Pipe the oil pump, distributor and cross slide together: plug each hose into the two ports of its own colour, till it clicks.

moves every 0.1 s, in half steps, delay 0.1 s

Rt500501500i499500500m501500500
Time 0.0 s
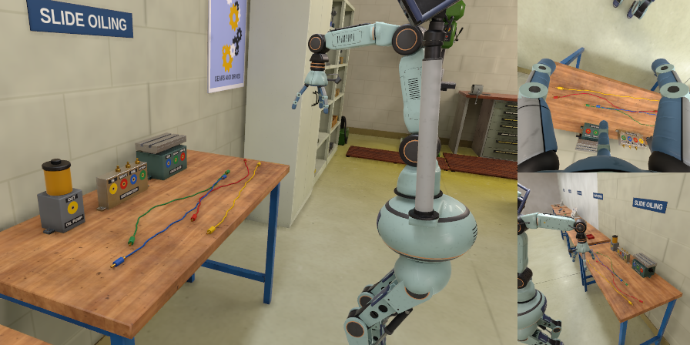C519 R558554641500600501449501414142t500418647i571541647m429541647e628485588

R501502504500506500500t500512500i490494500m510494500
R503508510500514500500
R507514517500524500500t500510499i491495499m509495499
R508518523500532500500t500507499i491495499m509495499
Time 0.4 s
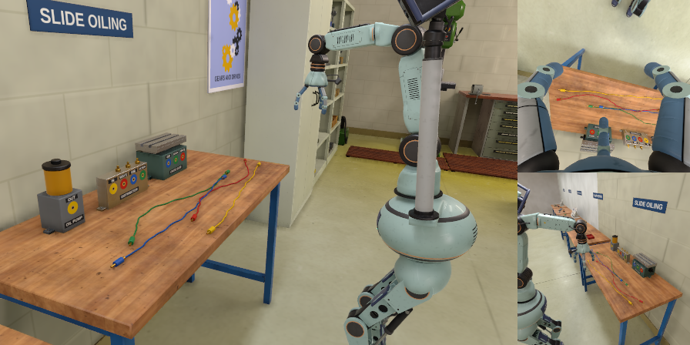C519 R559555642500600501442500418125t500429647i561535647m439535647e627485588

R509518525500534500500t500506500i490494500m510495500
R509520527500536500500t500505500i490494500m510494500
R509520527500536500500t500506500i489494500m511494500
R509518525500536500500t500507500i490494500m510494500
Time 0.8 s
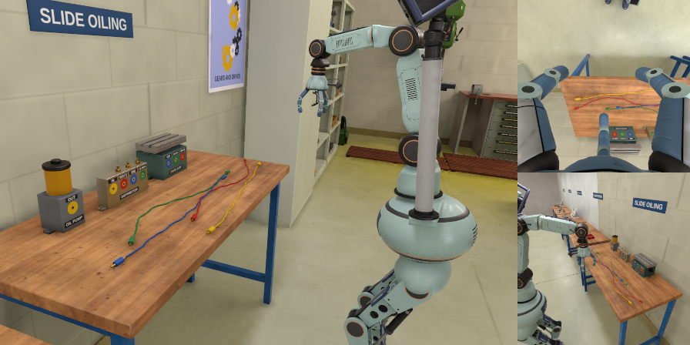C519 R561559648500600500423500436103t500437647i550529647m450529647e626486590

R509518525501536502500t500508500i490494500m510494500
R509520525501536502500t500509500i490494500m510494500
R509520525500536500500t500509500i490494500m510494500
R509520525502536499500t500509500i490494500m510494500
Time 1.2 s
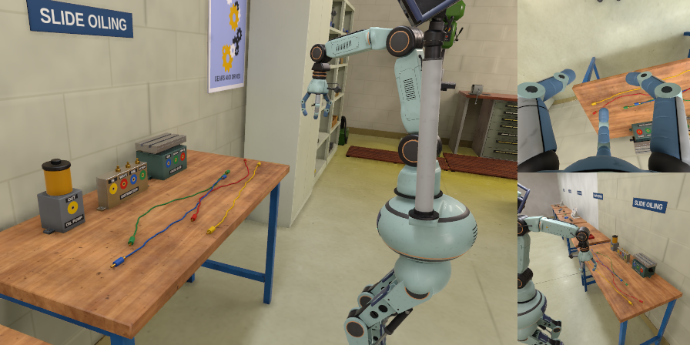C519 R563563653499600500409499459077t500448646i537521647m463522647e625486592

R509518525502534499500t500511500i489494500m510494500
R509518525500536500500t500512500i489494500m511494500
R509520525500536500500t500512500i489494500m511494500
R509520527500534500500t500512500i495497500m505497500
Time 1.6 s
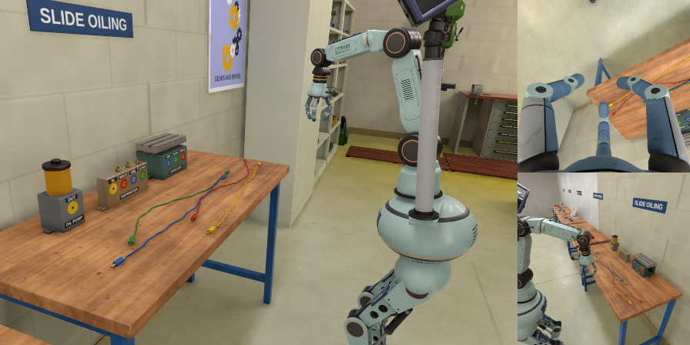C519 R565567658499600501401499486048t500461647i525514647m475515647e623487595

R509518527501534502500t500512500i495497500m505497500
R509518525501536502500t500512500
R509520525500536500500t500506498i489494496m511494496
R509520525500536500500t500504500i499499500m501499500
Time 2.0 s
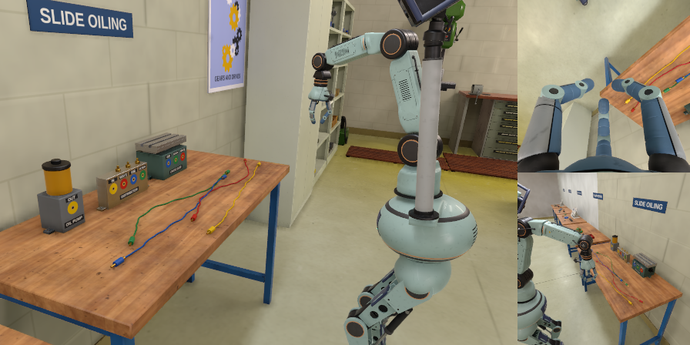C519 R567572664499600501401499513029t500476647i519511647m481511647e622488598

R509520525502536499500t500507498i492495496m509495496
R509520525502536499500t500514495i486492492m515491492
R509518525500534500500t500499501i504502502m496502502
R509518527500536500500
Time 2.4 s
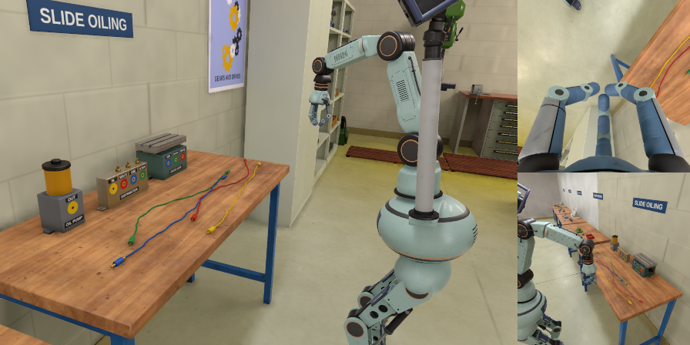C519 R568576669499600502408499538004t500487643i507504641m493504641e620490601

R509520527502536499500
R509520525502536499500i505503501m495503501
R508520523500536500500
R509520525500536500500
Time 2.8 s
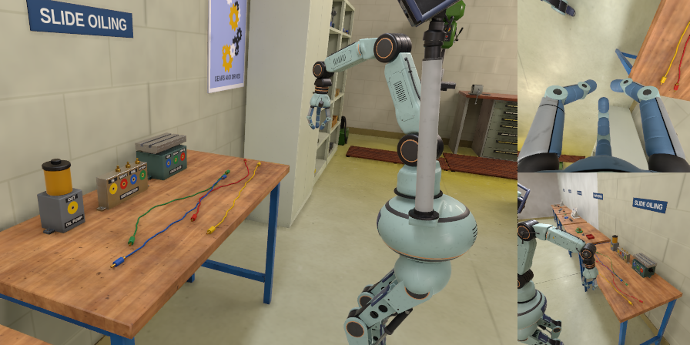C519 R570580675500600502422498562026t500479647i518510647m482510647e619492605

R509518527502536499500
R509518525502534499500
R509518525502534499500
R509520525501536502500
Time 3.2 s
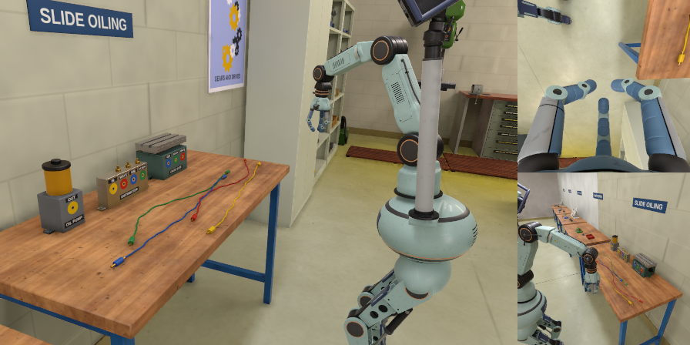C519 R572584680501600503441498581027t500479647i519510646m481511646e618494609

R509520525501536502500
R509520525502536499500
R508518523502532499500
R507514519500526500500
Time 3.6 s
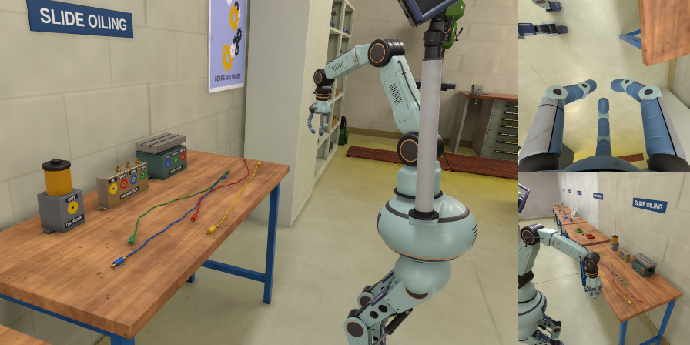C519 R574589686501600503465497594027t500479647i519511646m481511646e616496613

R505508511500516500500
R501504504
R500500500
hold
hold
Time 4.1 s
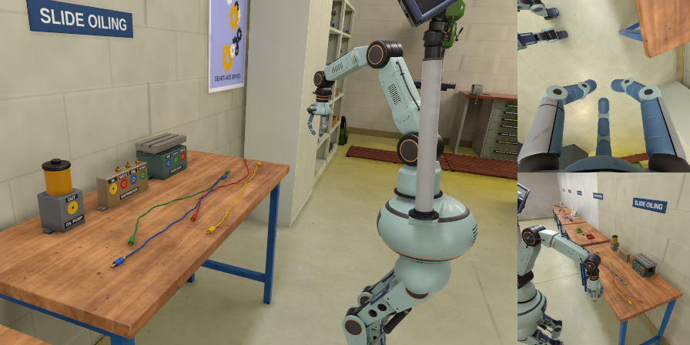C519 R575590688501600503474497597027t500479647i519511646m481511646e616497616

B501501500
B505504500
B510508500
B515513500
B519517500
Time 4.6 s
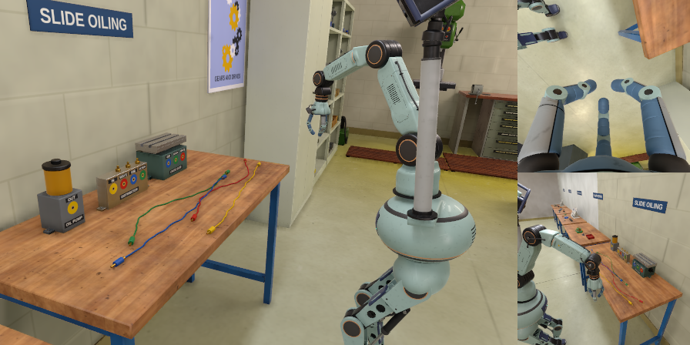C519 R573590688501600503474497597027t500479647i519511646m481511646e613497615

B523520500
B528524500
B531527500
B535530500
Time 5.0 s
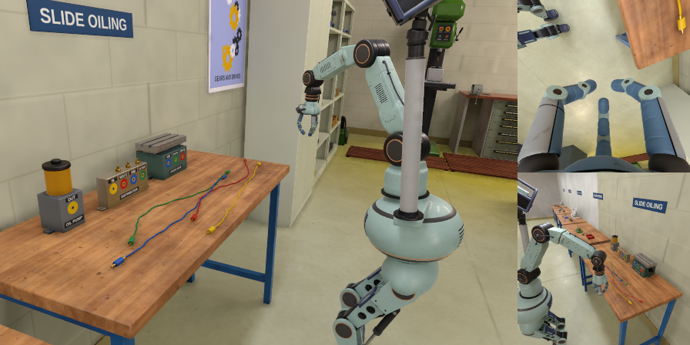C519 R560590685501600503474497597027t500479647i519511646m481511646e601497613

B538533500
B540535500
B541536500
B542536500
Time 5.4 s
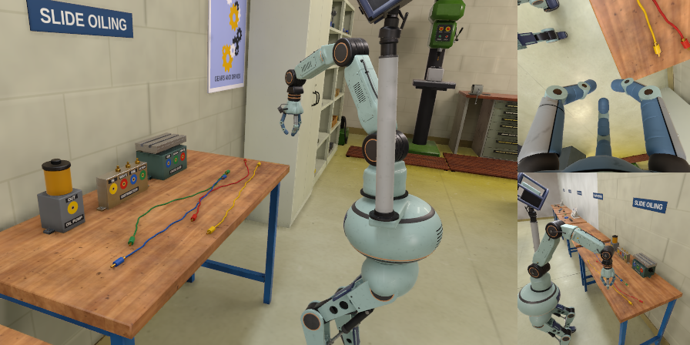C519 R539590681501600503474497597027t500479647i519511646m481511646e579497609

B544538500
B544538500
B545538500
B543537500
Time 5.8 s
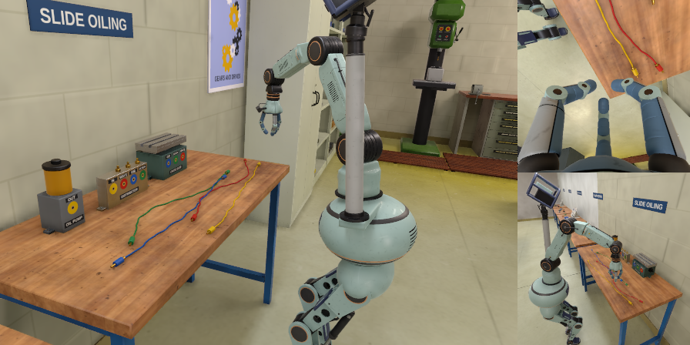C519 R514590677501600503474497597027t500479647i519511646m481511646e555497605

B541536500
B539534500
B538532500
B534529500
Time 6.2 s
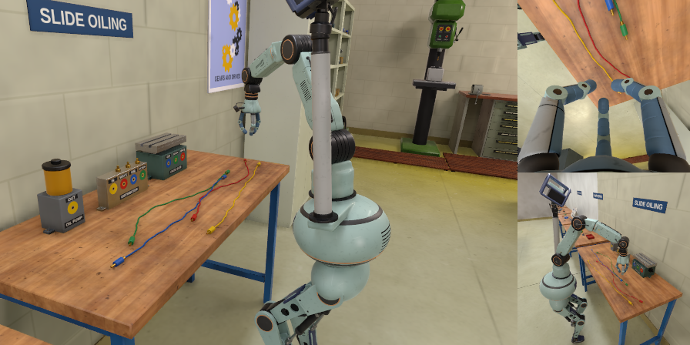C519 R490590673501600503474497597027t500479647i519511646m481511646e531497600

B531527500
B527524500
B524520500
B519516500
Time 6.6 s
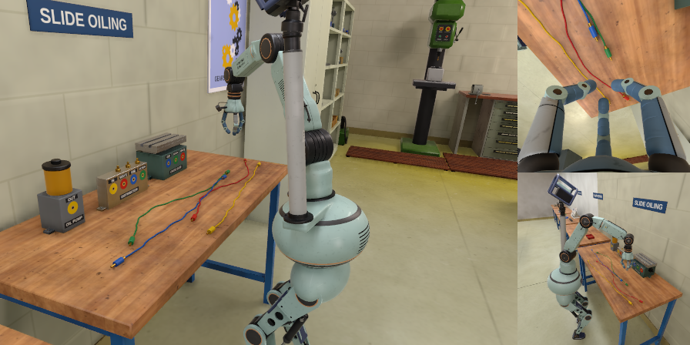C519 R472590669501600503474497597027t500479647i519511646m481511646e513497597

B514512500
B509508500
B505505500
hold
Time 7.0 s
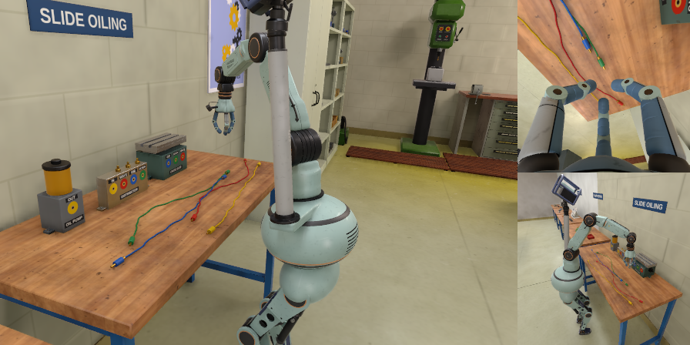C519 R463590668501600503474497597027t500479647i519511646m481511646e504497596

hold
hold
R500506500
R499518498e500518500
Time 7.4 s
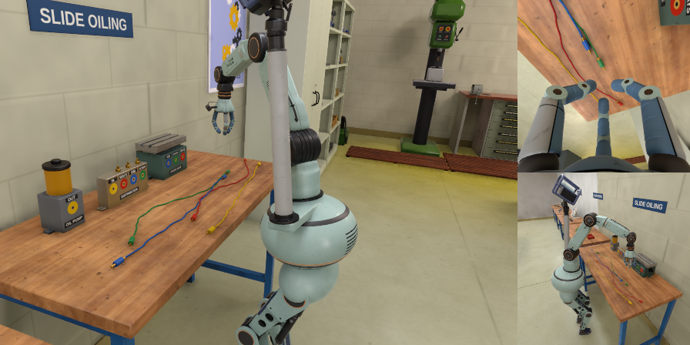C519 R463590668501600503474497597027t500479647i519511646m481511646e504497595

R502530499e501536498
R504540499e501550498
R502546499500500500500e499550498
R498552501e498550501
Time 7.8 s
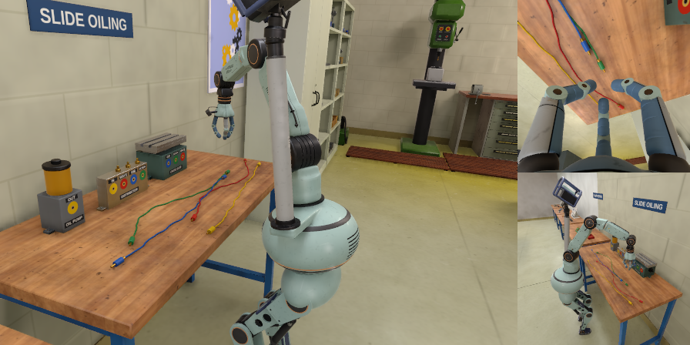C519 R463596668501600503474497597027t500479647i519511646m481511646e504504595

R496544501e499544498
R498538501e501542498
R500536500e501540498
R500538500e499540498
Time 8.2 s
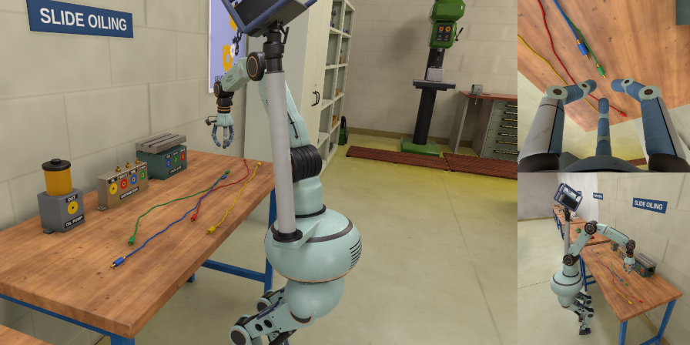C519 R463607668502600503474497597027t500479647i519511646m481511646e504514595

R500538500e499540498
R500540500e500540500
R498540501e498540501
R498538501e498538501
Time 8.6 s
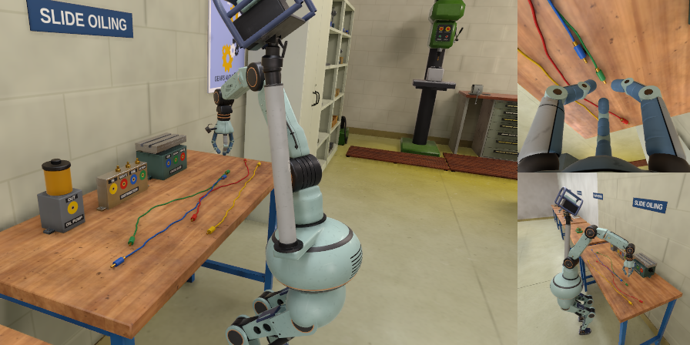C519 R463615668501600503474498597027t500479647i519511646m481511646e504523595

R498536501e499538498
R501534502e499538498
R501526502e501536496
R500514500e501520496
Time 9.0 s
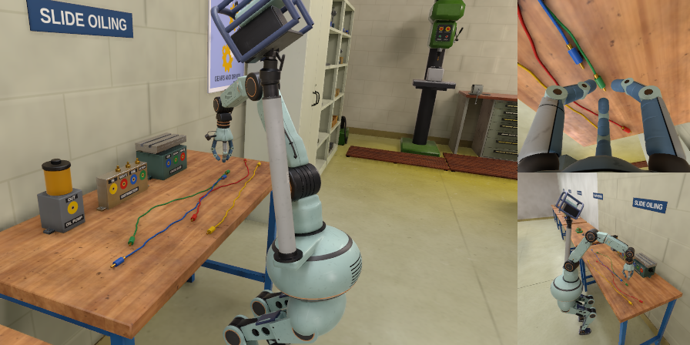C519 R463624668501600503474498597027t500479647i519511646m481511646e503534595

hold
R500500500
R500504500500500500500
R500502500
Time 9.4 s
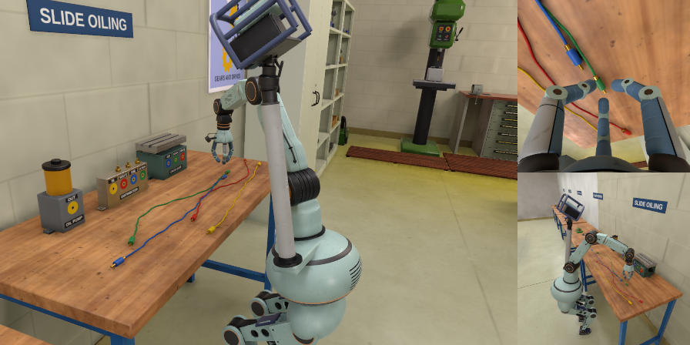C519 R463625668501600503474497597027t500479647i519511646m481511646e503534595

hold
R509514494
R521536484500502500500
R526552481
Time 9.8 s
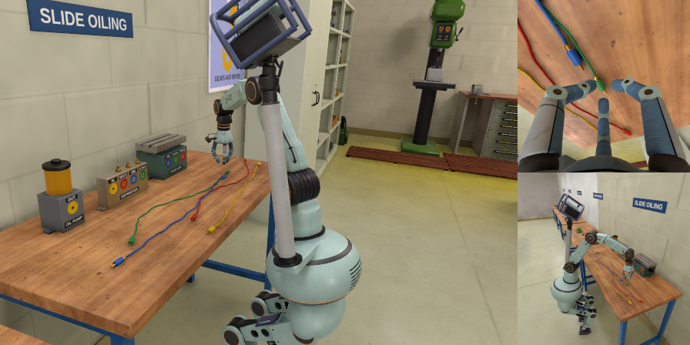C519 R464626667501600503474497597027t500479647i519511646m481511646e503534594

R521560484501502502500
R510550491
R503534497
R500518500
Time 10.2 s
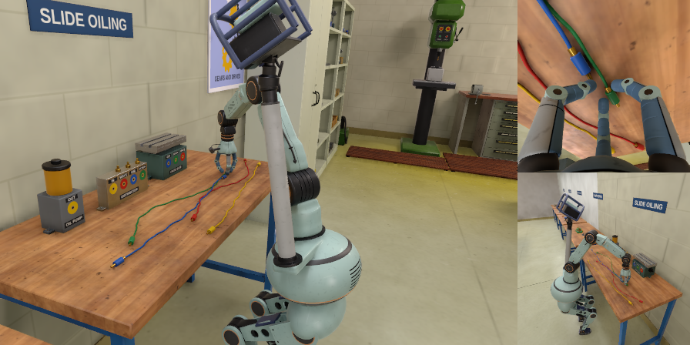C519 R468637664500600503475497597027t500479647i519511646m481511646e504534594

R500508500
R500508500
Rt500498501
Rt500499501i499500500m501500500
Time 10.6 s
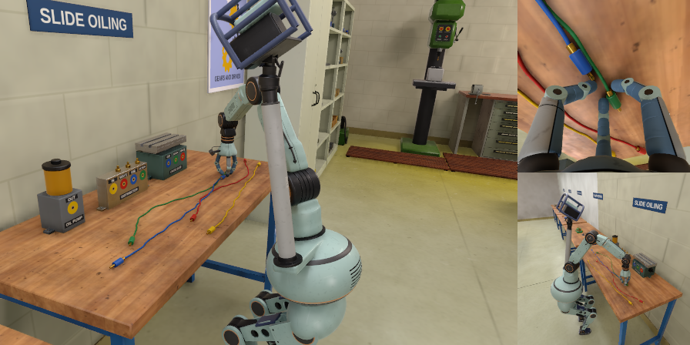C519 R468639664500600503475497597026t500480646i519511646m481511646e503534595

Rt500503501i496498500m504498500
R498508501
R496508501t500504500i496498500m504498500
R494510502t500504500i496498500m504498500
Rt500504500i496498500m504497500
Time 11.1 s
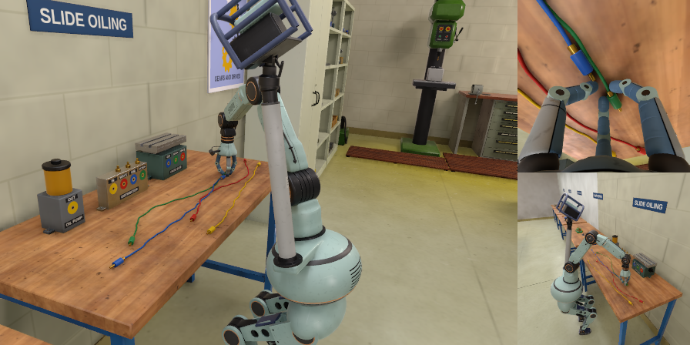C519 R468639664500600503475497597020t500483646i515509646m484509647e503534595

R496510499t500504501i501501500m505498500
R498512499t500504501m506498500
Rt500505500
Rt500505500m506497499
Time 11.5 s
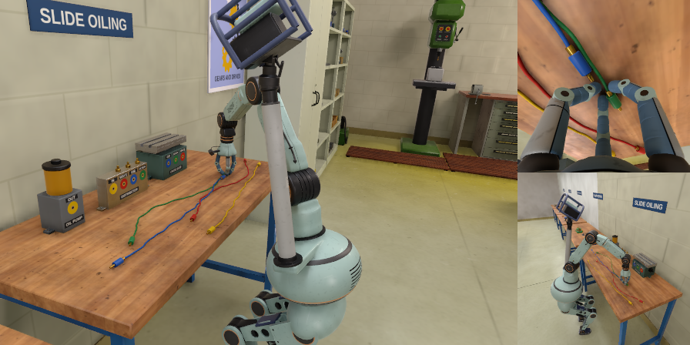C519 R467639664501600504475497597015t500487647i516509647m486507647e503534595

Rt500505500m506497499
Rt500505500
Rt500505500m506498500
Rt500505500m505498500
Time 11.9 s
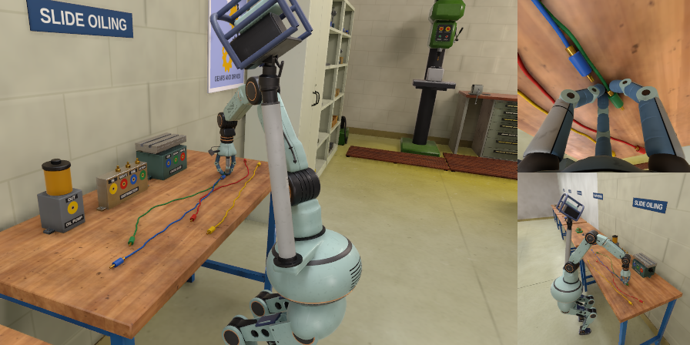C519 R467639664501600504475497597007t500494646i516509647m490505647e503534595

Rt500505500m506498500
Rm507497499
hold
Rm508496498
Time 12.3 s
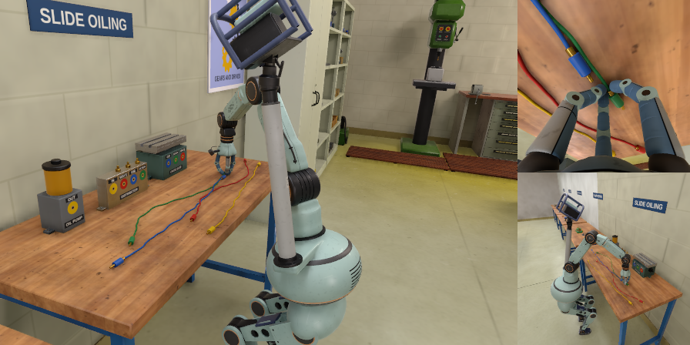C519 R467638664501600504475496597006t500496648i516510647m491504649e503534595

Rt500505497i498499499m506497497
Rt500512493i489493495m515492491
Rt500519488i481489489m524487483
R496498499t500523485i478487485m528485478
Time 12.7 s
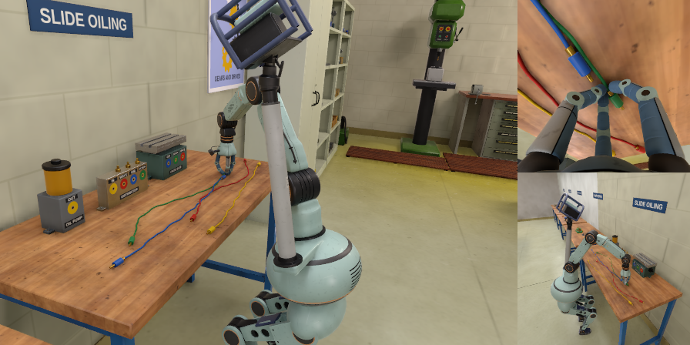C519 R467638664501600504475496597004t500497648i514509646m492504648e503534595

R493470498t500522486m528485479
R491446496500494500500
R485438491500484500500i480487486
R481448491502474499500
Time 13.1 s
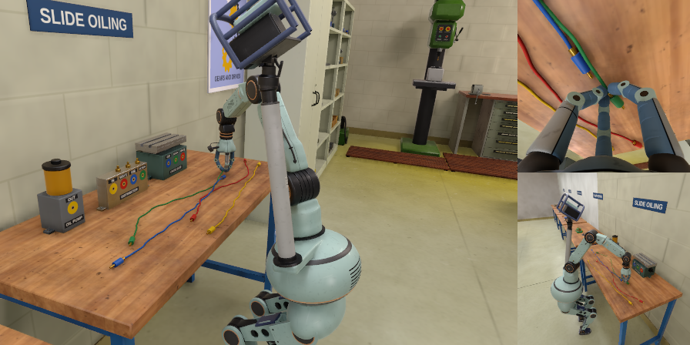C519 R466633663501600504474497596001t500498647i512509645m493505648e504533593

R479462491502468499500
R479470491502466501500
R477474490501462502500
R474476488500462500500
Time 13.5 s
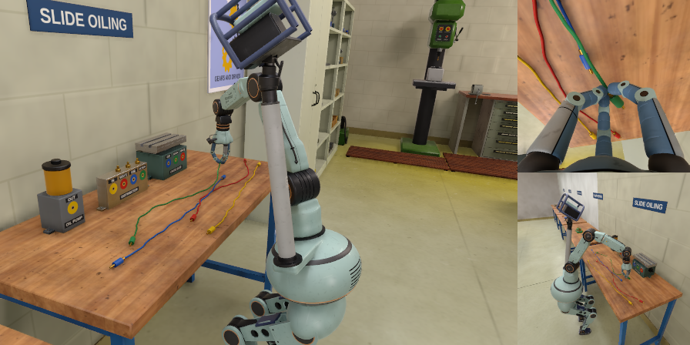C519 R462623661500600505453495588001t500498647i512509645m493505648e505530589

R474476488502464499500
R474478488502464501500
R474480488502462501500
R474486488502464501500
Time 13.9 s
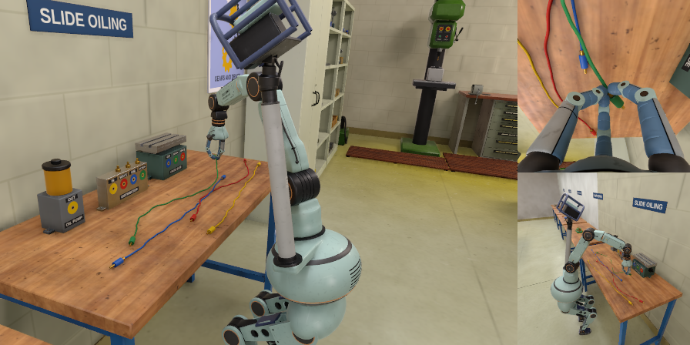C519 R456618659498600506430494571001t500498647i512509645m493505648e505530587

R474488488501464502500
R472490489500462500500
R474492488502462501500
R474496488501464502500
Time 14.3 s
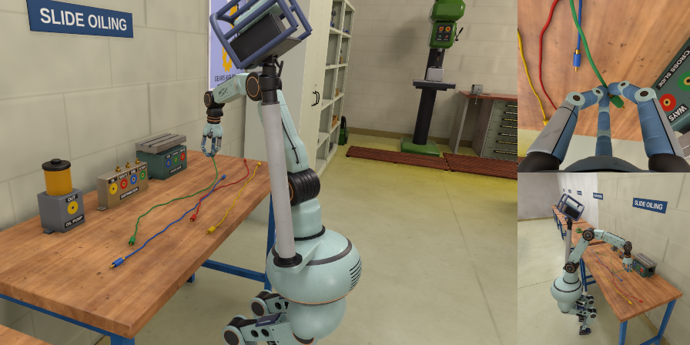C519 R450615656496600506413493549001t500498647i512509645m493505648e504530586

R474498488501464502500
R472502489501462502500
R474502488501464502500
R474504488502464501500
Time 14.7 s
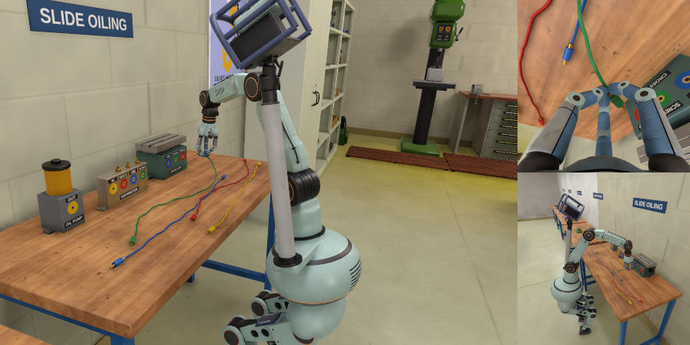C519 R444615654493600505403492522001t500498647i512509645m493505648e502530586

R475504490502462501500
R473508493501464502500
R472512495501466502500
R465522499501476502500
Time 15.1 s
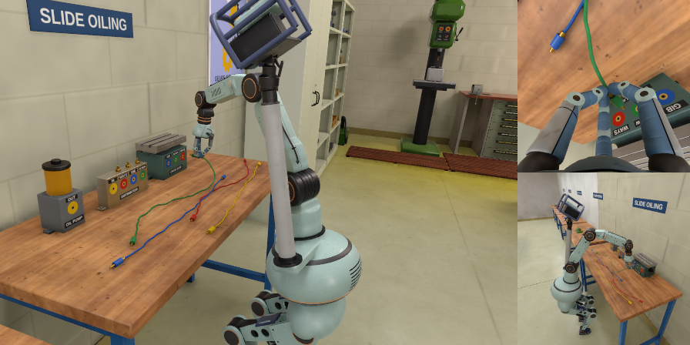C519 R438616651491599504401491495001t500498647i512509645m493505648e500531586

R456530505
R465528507
R482514503
hold
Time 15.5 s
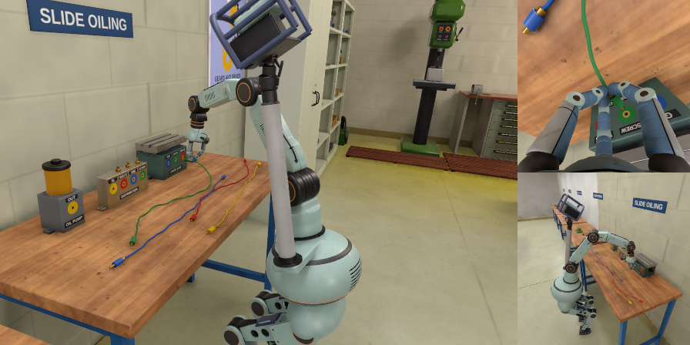C519 R430621652490599503402491484001t500498647i512509645m493505648e495536590

R502500499
hold
hold
hold
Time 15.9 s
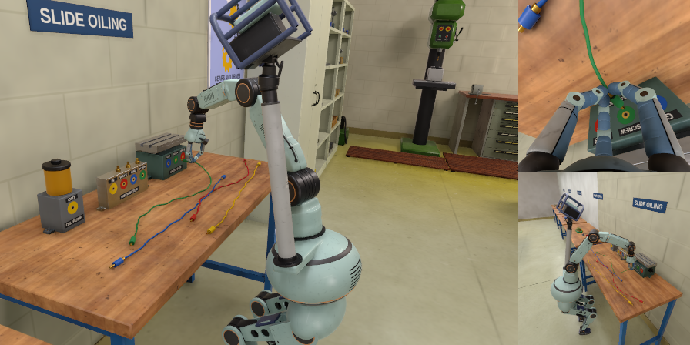C519 R430622652490599503402490484001t500498647i512509645m493505648e495536590

R495500505500502500500
R488502509499504498500
R484504510499506498500
R482502509499506498500
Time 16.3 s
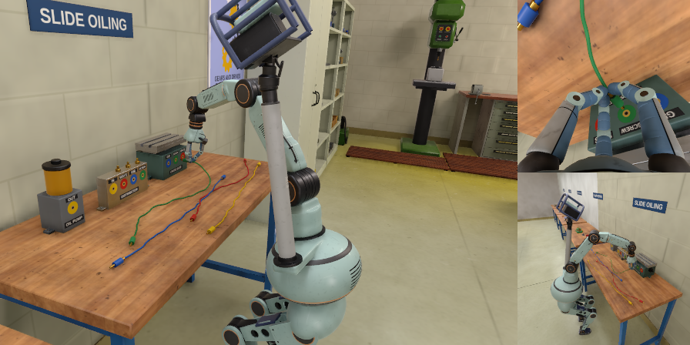C519 R429622653490599503401491486001t500498647i512509645m493505648e494537591

R483500507499504498500
R483500505500504500500
R485502504
R488504503500502500500
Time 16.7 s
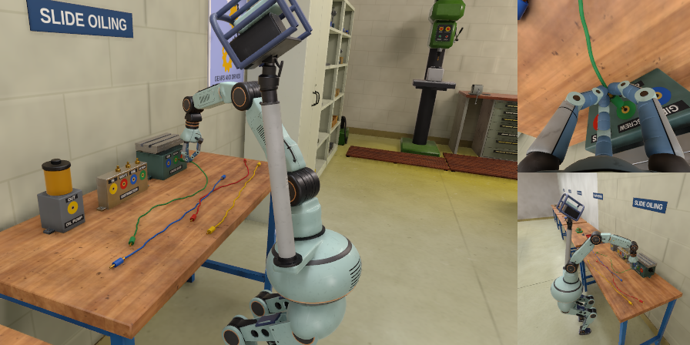C519 R425622655491600504401492490001t500498647i512509645m493505648e490540593

R493504504
R493504506
R493506506
R493506504
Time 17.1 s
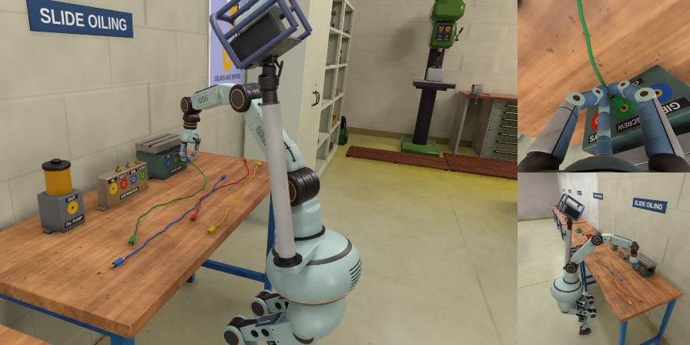C519 R423623656492600504401492491001t500498647i512509645m493505648e489542594

R492502502
R492496502
R492496502
hold
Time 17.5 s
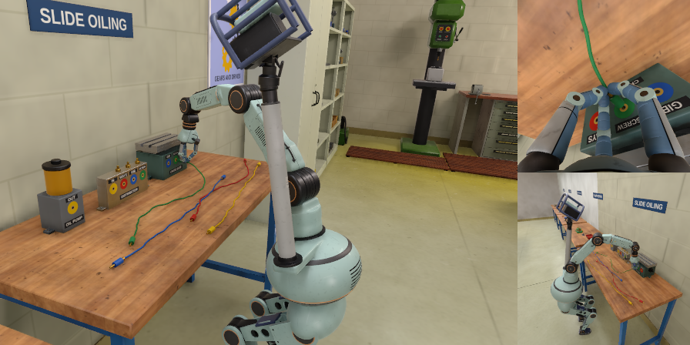C519 R422623656492600503401492491001t500498647i512508645m493504648e488543595

hold
R496500501505500513500t500524484i477485483m531482475
R496500499509500527500t500526481i473484479m534481470
R499498498511500534500t500527480i473483478m534480469
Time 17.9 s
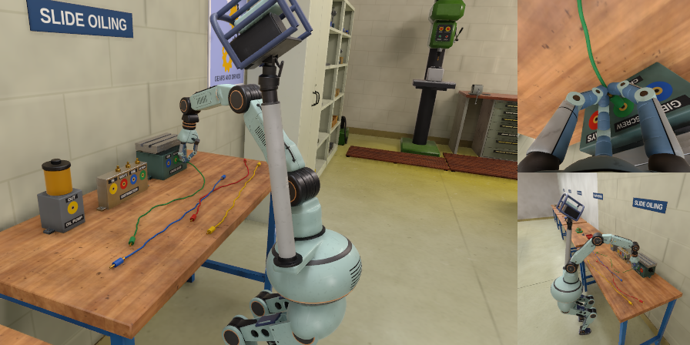C519 R421623656488599505401489490000t500498647i512508645m493504648e489542594

R500498500511500534500
R498500501511500532500
R494500500511500532500t500526481i474484479m532484472
R492500502511502534500t500522485i479486484m528487478
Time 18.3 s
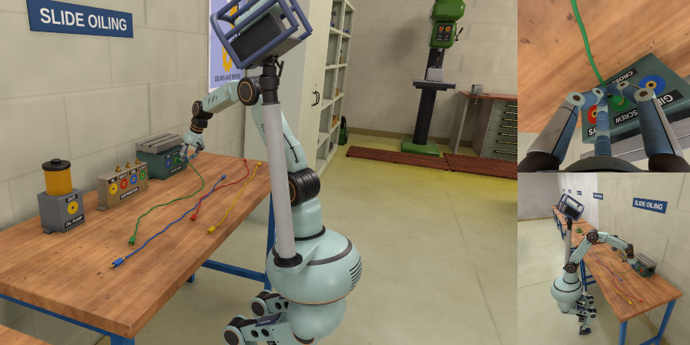C519 R421623656465593512407467488000t500499647i511508645m493500647e498534588

R491498504513502532500t500519489i483489489m524490483
R485496506509500520500t500515492i488492493m520492488
R477496508t500512494i493496496m516495492
R471498510t500509495i497499498m512498494
